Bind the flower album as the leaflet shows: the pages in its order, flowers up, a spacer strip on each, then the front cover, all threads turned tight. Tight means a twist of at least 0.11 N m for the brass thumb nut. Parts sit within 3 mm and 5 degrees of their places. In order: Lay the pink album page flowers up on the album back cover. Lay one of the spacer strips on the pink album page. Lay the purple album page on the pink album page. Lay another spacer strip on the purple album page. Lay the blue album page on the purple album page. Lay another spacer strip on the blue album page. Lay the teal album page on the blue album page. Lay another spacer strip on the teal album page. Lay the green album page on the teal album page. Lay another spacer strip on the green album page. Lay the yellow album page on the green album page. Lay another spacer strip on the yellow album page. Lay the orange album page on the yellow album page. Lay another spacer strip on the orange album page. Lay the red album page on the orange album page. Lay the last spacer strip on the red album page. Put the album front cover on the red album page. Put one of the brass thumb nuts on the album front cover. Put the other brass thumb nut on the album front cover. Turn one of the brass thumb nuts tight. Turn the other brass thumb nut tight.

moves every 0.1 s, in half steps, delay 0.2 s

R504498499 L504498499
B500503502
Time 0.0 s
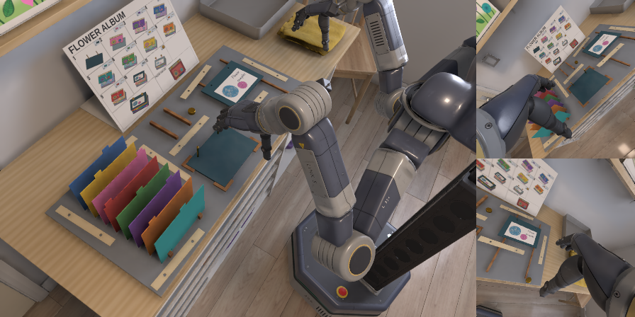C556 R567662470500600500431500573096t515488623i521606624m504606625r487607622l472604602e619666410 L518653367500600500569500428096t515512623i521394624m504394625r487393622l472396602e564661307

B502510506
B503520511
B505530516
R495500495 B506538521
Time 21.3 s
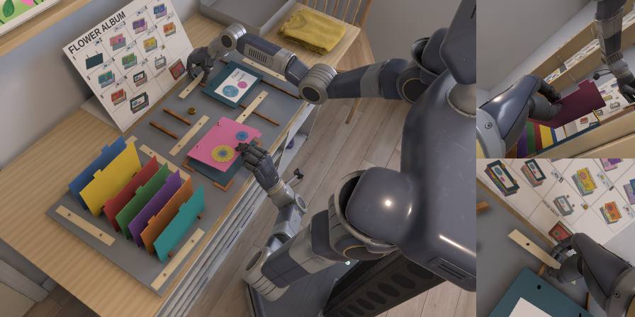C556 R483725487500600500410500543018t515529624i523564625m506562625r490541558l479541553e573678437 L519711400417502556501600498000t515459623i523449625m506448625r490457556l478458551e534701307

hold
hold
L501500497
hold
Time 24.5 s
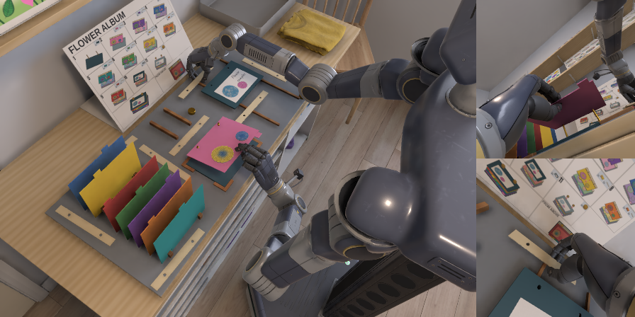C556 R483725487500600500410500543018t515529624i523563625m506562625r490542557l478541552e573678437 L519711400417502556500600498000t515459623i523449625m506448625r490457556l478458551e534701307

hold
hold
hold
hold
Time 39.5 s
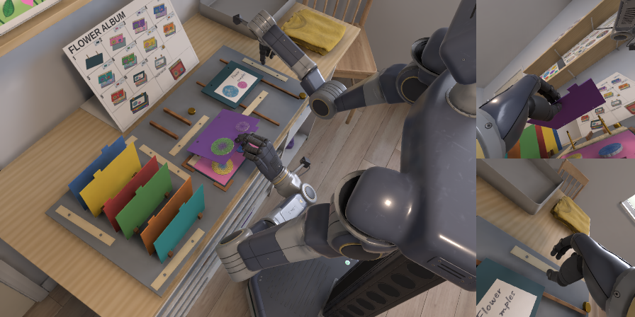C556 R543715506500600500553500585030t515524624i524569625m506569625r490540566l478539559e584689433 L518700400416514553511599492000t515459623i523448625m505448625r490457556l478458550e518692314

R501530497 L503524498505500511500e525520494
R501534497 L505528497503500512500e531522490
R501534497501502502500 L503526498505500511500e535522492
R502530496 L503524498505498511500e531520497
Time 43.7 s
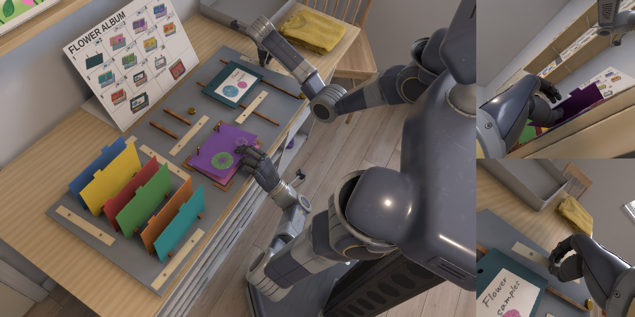C556 R541716502501600499547501588006t515535624i523554624m507558625r490543557l478542552e584691430 L519717400416513553510599492016t515470624i523438625m506438625r490460562l479461557e536702307

R461460430496466498500 L545494467499500498500r500500502l500500501
R463466429496464498500 L531478467495500492500t500499500r500500502
R463474429494464499500 L512460467488498481500
R461484430496466500500 L495446465484498475500
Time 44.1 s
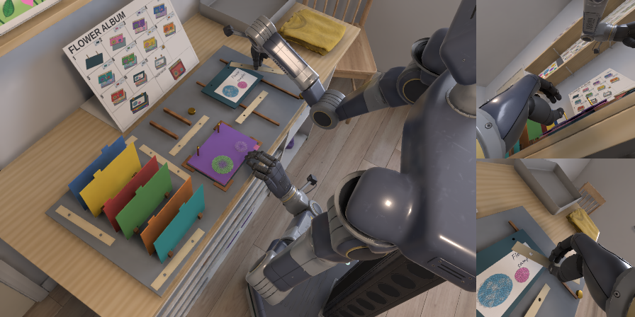C556 R532707486502600496523503597006t515535624i523554624m507558625r490543557l478542552e584693426 L527716394417515553512599491017t515470624i523438625m506438625r490460565l479461559e536702305

R461492430496466500500 L487440468482500471500
R461496430494466499500 L485438469481500469500e457468465
R461496430494466499500 L484436467484500470500e468472464
R464498431496464500500 L484436467484500470500
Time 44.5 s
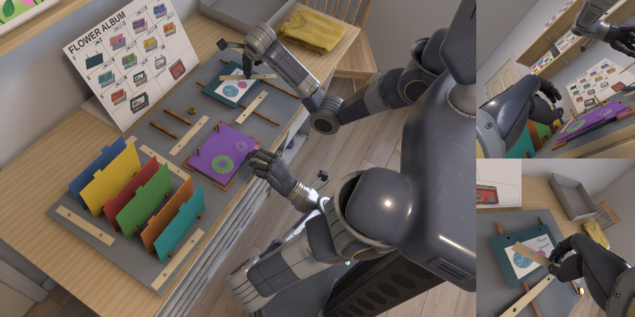C556 R523704471504600494496506600006t515535624i523554624m507558625r490543557l478542552e583694422 L526705387422538549532592479016t515469624i523438625m506438625r490460566l479461560e524696300

R463498429496464500500 L481438469481500469500
R461498430496466500500 L465440475482498471500
R462498432496466500500 L448446481482498471500
R462500432494466499500 L428456486483500473500
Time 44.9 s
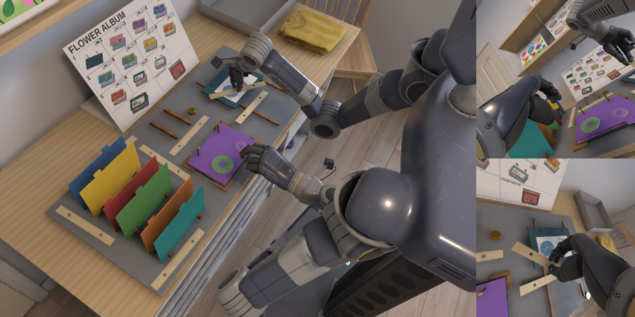C556 R515703455507599492469510595006t515535624i523554624m507558625r490543557l478542552e582695419 L522692380434563542553578466016t515469624i523438625m506438625r490460566l479461560e518690292

R461502430494466499500 L410468492485500476500
R463502429496464500500e490496495 L401478496487500480500
R464504431496464500500e491494496 L397484498487500480500
R462506432496466500500 L396488499487500480500
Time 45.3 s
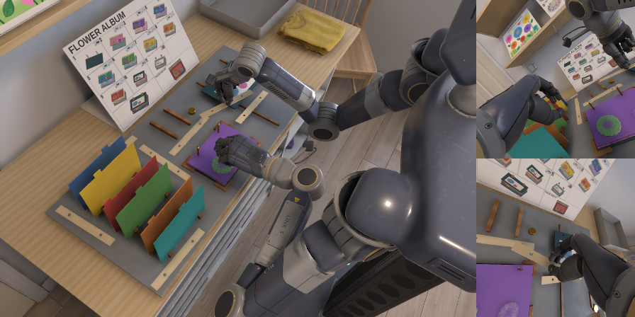C556 R506704439510599491445513583006t515535624i523554624m507558625r490543557l478542552e580694416 L505684377448579532567561457016t515469624i523438625m506438625r490460566l479461560e517686283

R462506432496466500500 L395492502487500480500e463456490
R466506434496468500500 L394496500487498480500e457450496
R469506444496472500500 L394498500487498480500e458448500
R479504459496480500500 L394498500487498480500e459448507
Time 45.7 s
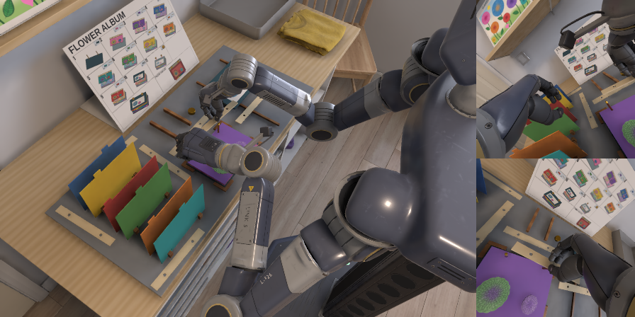C556 R497705424513599491425516565006t515535624i523554624m507558625r490543557l478542552e577693414 L482682376462589523575545451016t515469624i523438625m506438625r490460566l479461560e512678278

R489502474498486501500 L394498500489498479500e461448513
R496500486498492501500 L394498500487498480500e461448520
L394500500487500480500e461448529
L394500500487500480500e463450539
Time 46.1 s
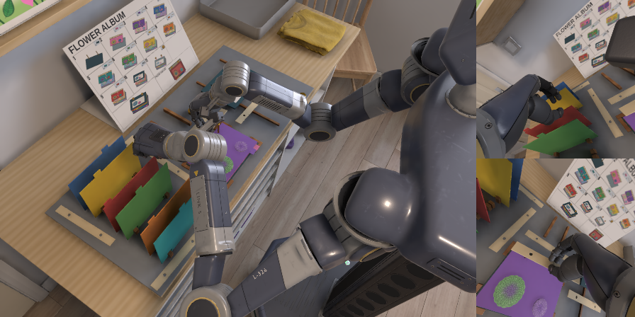C556 R493706416515599491417517553006t515535624i523554624m507558625r490543557l478542552e575691412 L459682376477596514581527448016t515469624i523438625m506438625r490460566l479461560e503666280

L394500500488498481500e465452550
L401500500488498481500
L415502499488498484500
L445512499492498491500
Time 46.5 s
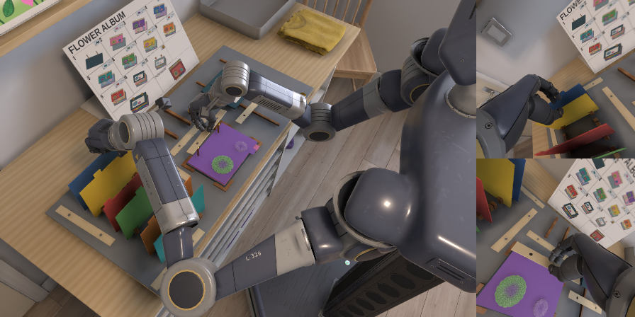C556 R493706415514598490417517553006t515535624i523554624m507558625r490543557l478542552e574691412 L436682376493600505584509446016t515469624i523438625m506438625r490460566l479461560e495655288

L473522498495498496500
L492518498
hold
hold
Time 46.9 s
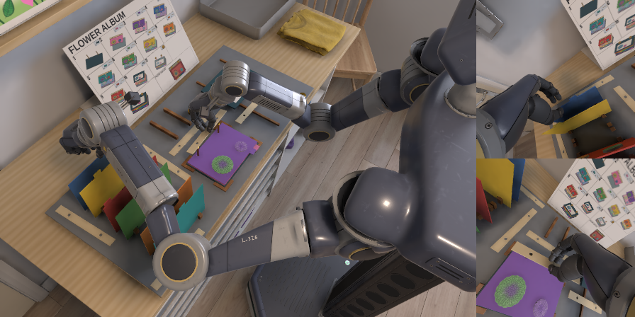C556 R493706415514598490417517553006t515535624i523554624m507558625r490543557l478542552e574691412 L426685376500600500584500446016t515469624i523438625m506438625r490460566l479461560e491650297

hold
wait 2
R503500505 L504498502
hold
hold
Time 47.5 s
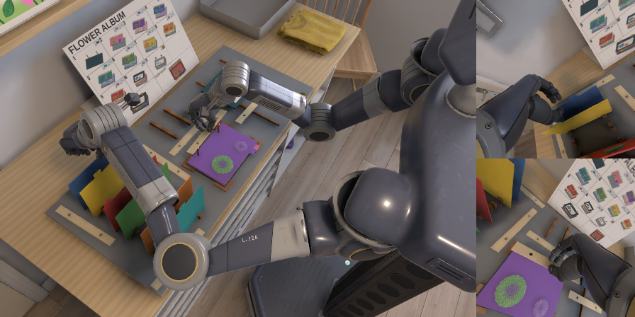C556 R493706415514598490417517553006t515535624i523554624m507558625r490543557l478542552e574691412 L425685375500600500584500447016t515469624i523438625m506438625r490460566l479461560e491650297

hold
R504504500500502504500 L501512502
R506510499500506507500 L499526503
R506512499501508509500 L500534504
